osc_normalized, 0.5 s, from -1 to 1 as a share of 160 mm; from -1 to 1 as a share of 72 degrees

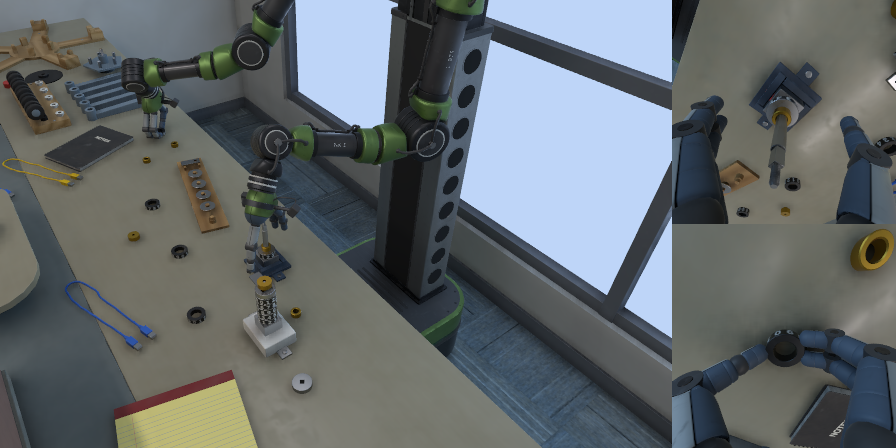R 472 -580 1, 0 0 -100, 67 74 0, 30, tips 0 -24 129, 12 23 130, -12 23 130. L 501 140 65, -4 -3 -100, 83 55 -5, 126, tips 0 74 146, 12 -73 147, -12 -72 147. Base. Camera 908 947 848, -46 -62 -63, -81 59 1

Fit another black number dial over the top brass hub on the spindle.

[0.022, 0.262, 0.393, 0.003, 0.006, 0.095, 0.76, 0.000, 0.000, 0.000, 0.000, 0.000, 0.000, 0.000, 0.000, 0.000, -0.056, 0.046, 0.453, 0.000, 0.000, 0.007, -0.35, 0.000, -0.118, 0.004, 0.000, 0.122, 0.004, 0.000, 0.123, 0.000, 0.000, 0.000, 0.000]
